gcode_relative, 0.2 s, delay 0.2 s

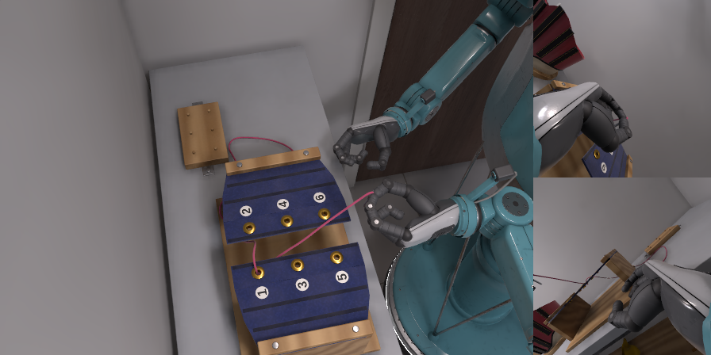R 350 -157 814, 45 89 0, 89 -45 0, 12, tips 18 28 107, 17 66 108, 6 44 74. L 414 -13 992, 68 -71 18, -73 -69 0, 0, tips 18 -39 107, 19 -50 108, 7 -45 63. Base. Camera 636 326 1674, -11 -51 -85, -97 25 -3

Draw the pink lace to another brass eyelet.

T1 G91 G1 X0.0 Y0.0 Z0.0 A0.0 B0.0 C0.0 S11.7
T2 G91 G1 X10.2 Y-9.7 Z43.9 A-2.3 B-1.4 C-0.8 S0.5
